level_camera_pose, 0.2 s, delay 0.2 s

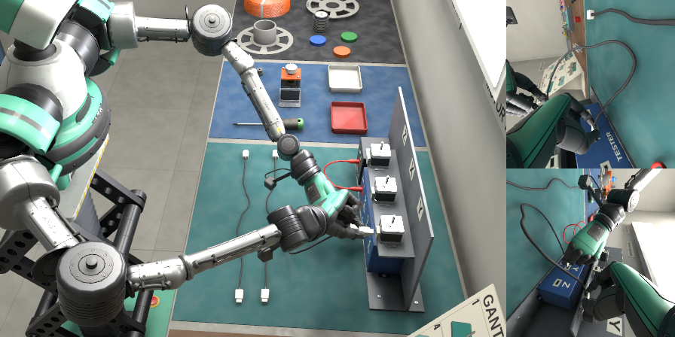R 207 829 709, 81 59 -1, 3 -3 100, 2, tips 16 35 124, 16 60 125, 7 46 63, -10 43 56, -22 41 51. L 212 921 798, 81 58 -8, 11 -1 99, 2, tips 17 -35 123, 16 -59 125, 7 -45 63, -10 -43 56, -22 -42 51. Base. Camera 1840, 0 68 73, 100 0 0
R552707427581559499503497600002t500500500i500500500m500500500r500500500l500500500 L553730449581558492511499599002t500500500i500500500m500500500r500500500l500500500 B500500500

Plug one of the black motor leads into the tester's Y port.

R553708427581559500503497600000t505534483i506465481 L555730449581558492512496599000t503469485i506532483
